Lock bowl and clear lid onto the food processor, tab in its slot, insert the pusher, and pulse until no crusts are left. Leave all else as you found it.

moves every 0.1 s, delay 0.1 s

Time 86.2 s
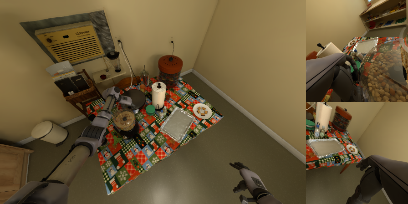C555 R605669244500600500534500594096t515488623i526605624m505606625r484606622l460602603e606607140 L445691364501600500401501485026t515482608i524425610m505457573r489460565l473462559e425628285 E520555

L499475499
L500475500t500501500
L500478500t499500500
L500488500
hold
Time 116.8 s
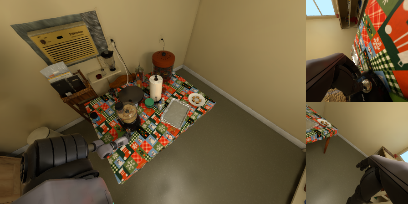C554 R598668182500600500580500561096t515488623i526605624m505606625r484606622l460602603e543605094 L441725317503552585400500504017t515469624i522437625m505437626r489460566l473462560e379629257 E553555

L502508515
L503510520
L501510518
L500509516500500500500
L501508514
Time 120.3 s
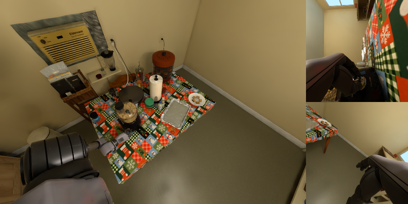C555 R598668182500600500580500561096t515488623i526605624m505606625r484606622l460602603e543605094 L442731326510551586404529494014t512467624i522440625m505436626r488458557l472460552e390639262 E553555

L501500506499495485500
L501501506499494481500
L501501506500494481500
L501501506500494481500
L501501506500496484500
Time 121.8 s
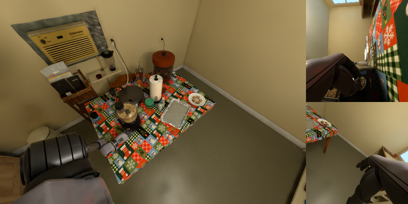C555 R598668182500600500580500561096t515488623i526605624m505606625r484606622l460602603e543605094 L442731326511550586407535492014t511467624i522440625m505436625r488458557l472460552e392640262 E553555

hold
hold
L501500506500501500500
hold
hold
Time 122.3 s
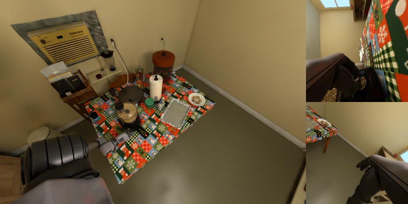C555 R598668182500600500580500561096t515488623i526605624m505606625r484606622l460602603e543605094 L442731326509551586403525495014t511467624i522440625m505436625r488458557l472460552e388638262 E553555

hold
hold
hold
hold
hold
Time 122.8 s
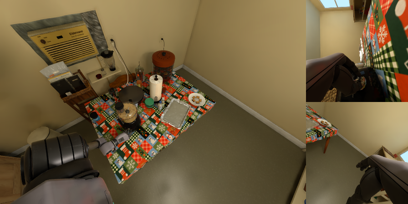C555 R598668182500600500580500561096t515488623i526605624m505606625r484606622l460602603e543605094 L442731326509551586403525495014t511467624i522440625m505436625r488458557l472460552e388638263 E553555

hold
hold
hold
hold
hold
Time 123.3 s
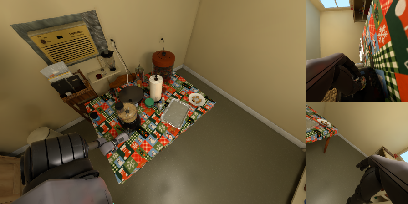C555 R598668182500600500580500561096t515488623i526605624m505606625r484606622l460602603e543605094 L442731326509551586403525495014t511467624i522440625m505436625r488458557l472460552e388638263 E553555

hold
hold
hold
hold
L501500506500498492500
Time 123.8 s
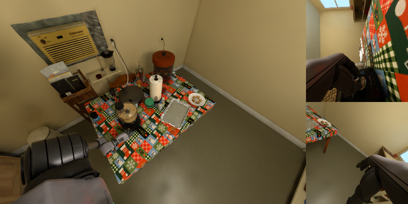C555 R598668182500600500580500561096t515488623i526605624m505606625r484606622l460602603e543605094 L442731326509551586403525495014t511467624i522440625m505436625r488458557l472460552e388638263 E553555

L501500506500495484500
L501500506499494480500
L501500506499494480500
L501501506499494480500
L501501506500495482500
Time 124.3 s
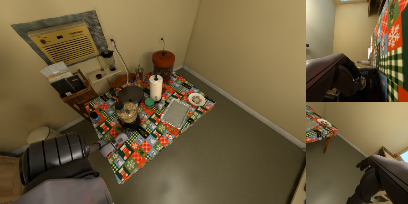C555 R598668182500600500580500561096t515488623i526605624m505606625r484606622l460602603e543605094 L442731326515549586414550487014t511467624i522440625m505436625r488458557l472460552e394642262 E553555

L501500506500497488500
hold
hold
L502500506500500501500
L502500506501502507500
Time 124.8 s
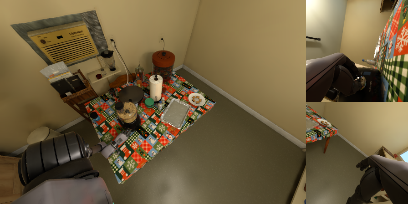C555 R598668182500600500580500561096t515488623i526605624m505606625r484606622l460602603e543605094 L442731326518547586422561484014t511467624i522440625m505435625r488458557l472460552e400646263 E553555

L502500506501504514500
L502500506501506517500
L502500506501506518500
L502500506501506519500
L502500506501506516500
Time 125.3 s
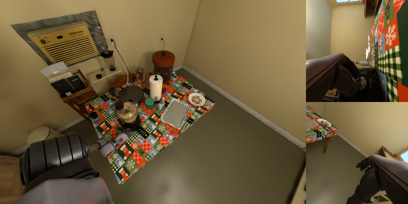C555 R598668182500600500580500561096t515488623i526605624m505606625r484606622l460602603e543605094 L442731326512550586408539491014t511467624i522440625m505436625r488458557l472460552e393641262 E553555

L502500506500502503500
L501500506500497490500
L501500506500495482500
L501501506500494481500
L501501506499494481500
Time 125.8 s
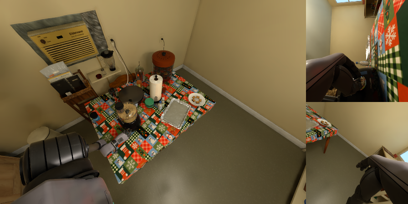C555 R598668182500600500580500561096t515488623i526605624m505606625r484606622l460602603e543605094 L442731326514549586411545489014t511467624i522440625m505436625r488458557l472460552e393641262 E553555

L501501506499495482500
L501500506500497488500
hold
hold
L501500506500500500500
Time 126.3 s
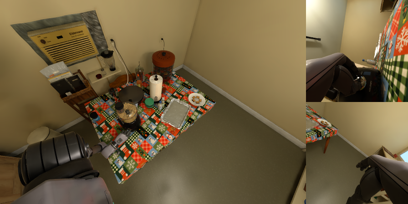C555 R598668182500600500580500561096t515488623i526605624m505606625r484606622l460602603e542605094 L442731326518546587423561484014t511467624i522440625m505435625r488458557l472460552e400646263 E553555

L502500506500502507500
L502500506501504514500
L502500506501506518500
L502500506501506518500
L502500506501507519500
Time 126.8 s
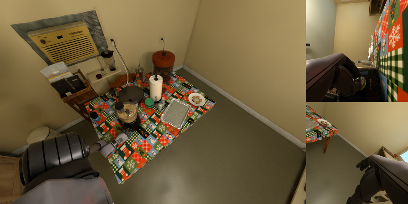C555 R598668182500600500580500561096t515488623i526605624m505606625r484606622l460602603e543605094 L442731326514549586412545488014t511467624i522440625m505435625r488458557l472460552e395643262 E553555

L502500506501506516500
L502500506500502503500
L501500506500497489500
L501500506500495482500
L501501506500494481500
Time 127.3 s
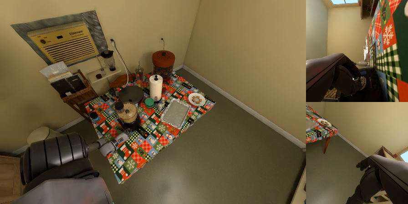C555 R598668181500600500580500561096t515488623i526605624m505606625r484606622l460602603e543605094 L442731326513550586409539491014t511467624i522440625m505436625r488458557l472460552e391640262 E553555

L501501506499494481500
L501501506499495482500
L501500506500497488500
hold
hold
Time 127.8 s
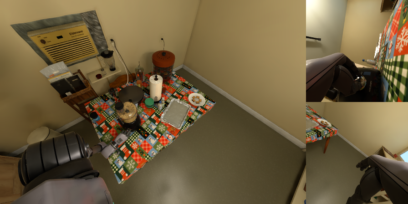C555 R598668182500600500580500561096t515488623i526605624m505606625r484606622l460602603e542605094 L442731326519546587423562484014t511467624i522440625m505435625r488458557l472460552e401646263 E553555

L502500506500500501500
L502500506500502507500
L502500506501504514500
L502500506501506517500
L502500506501506518500
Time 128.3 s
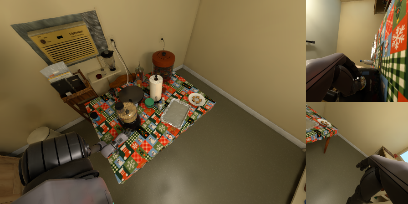C555 R598668182500600500580500561096t515488623i526605624m505606625r484606622l460602603e543605094 L442731326515548586415551486014t511467624i522440625m505435625r488458557l472460552e397644262 E553555

L502500506501506518500
L502500506501506517500
L502500506501504511500
hold
L502500506500501501500
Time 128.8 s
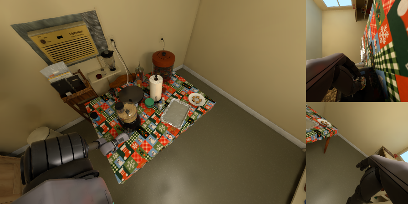C555 R598668182500600500580500561096t515488623i526605624m505606625r484606622l460602603e543605094 L442731326510551586404528494014t511467624i522440625m505436625r488458557l472460552e389638262 E553555

hold
hold
hold
hold
hold
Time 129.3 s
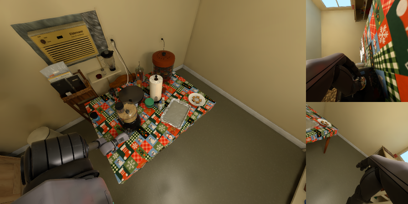C555 R598668182500600500580500561096t515488623i526605624m505606625r484606622l460602603e543605094 L442731326510551586404527495014t511467624i522440625m505436625r488458557l472460552e389638262 E553555

hold
hold
hold
hold
hold
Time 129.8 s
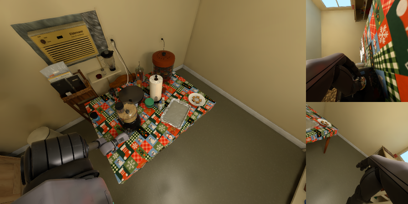C555 R598668182500600500580500561096t515488623i526605624m505606625r484606622l460602603e543605094 L442731326510551586404527495014t511467624i522440625m505436625r488458557l472460552e389638262 E553555

hold
hold
hold
hold
hold
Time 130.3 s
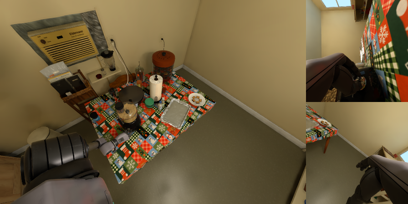C555 R598668182500600500580500561096t515488623i526605624m505606625r484606622l460602603e543605094 L442731326510551586404527495014t511467624i522440625m505436625r488458557l472460552e389638262 E553555

hold
hold
hold
hold
L501500506500498491500
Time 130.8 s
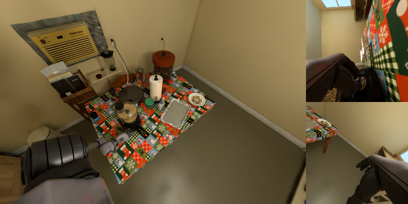C555 R598668182500600500580500561096t515488623i526605624m505606625r484606622l460602603e543605094 L442731326510551586404527495014t511467624i522440625m505436625r488458557l472460552e389638262 E553555

L501500506500495484500
L501500506499494480500
L501501506499494480500
L501501506499494481500
L501501506500494482500
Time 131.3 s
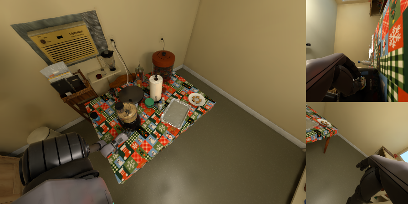C555 R598668182500600500580500561096t515488623i526605624m505606625r484606622l460602603e543605094 L442731326516548586416552487014t511467624i522440625m505435625r488458557l472460552e395643262 E553555

L501500506500497488500
hold
hold
L502500506500500501500
L502500506501502507500
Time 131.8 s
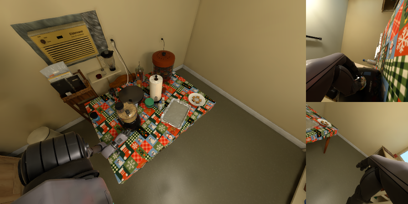C555 R598668182500600500580500561096t515488623i526605624m505606625r484606622l460602603e543605094 L442731326519546587424562483014t511467624i522440625m505435625r488458557l472460552e401646263 E553555

L502500506501504514500
L502500506501506518500
L502500506501506518500
L502500506501506518500
L502500506501506516500
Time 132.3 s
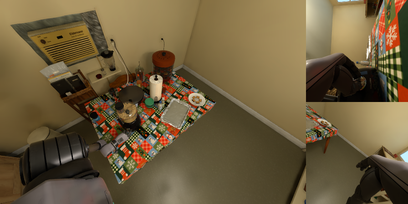C555 R598668182500600500580500561096t515488623i526605624m505606625r484606622l460602603e543605094 L442731326513550586409540490014t511467624i522440625m505436625r488458557l472460552e393641262 E553555

L502500506500502504500
L501500506500497489500
L501500506500494482500
L501501506499494481500
L501501506499494481500
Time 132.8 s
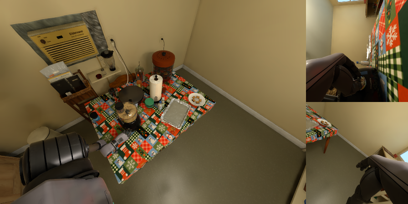C555 R598668182500600500580500561096t515488623i526605624m505606625r484606622l460602603e543605094 L442731326514549586412546488014t511467624i522440625m505436625r488458557l472460552e393641262 E553555

L501501506499495482500
L501500506500496488500
hold
hold
L501500506500501500500
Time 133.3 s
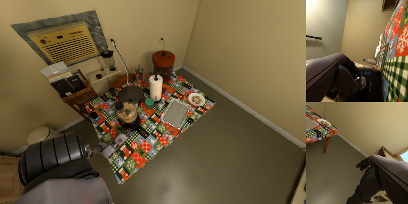C555 R598668182500600500580500561096t515488623i526605624m505606625r484606622l460602603e542605094 L442731326518546587424563483014t511467624i522440625m505435625r488458557l472460552e401646263 E553555

L501500506500502506500
L502500506501504514500
L502500506501506518500
L502500506501507518500
L502500506501506518500
